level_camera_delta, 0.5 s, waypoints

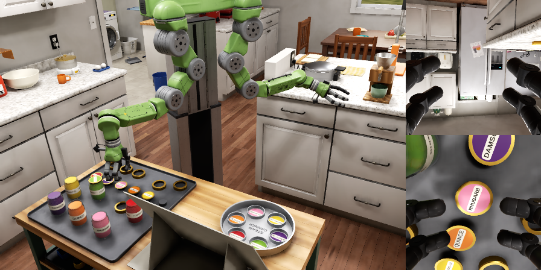R -387 814 1231, 0 100 0, 22 0 98, 48, tips 18 -32 130, 18 32 130, -18 32 131, -18 -32 130. L 694 713 1706, 86 35 -37, 40 0 92, 67, tips 18 42 147, 18 -42 147, -18 -42 147, -18 42 147. Base. Camera 883, -2 46 89, 100 5 0

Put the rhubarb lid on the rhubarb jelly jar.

R501552501500493500499i500500500m500500500r500500500 L499499499500500500501t500501500i500500500m500500500r500500500 B500500500
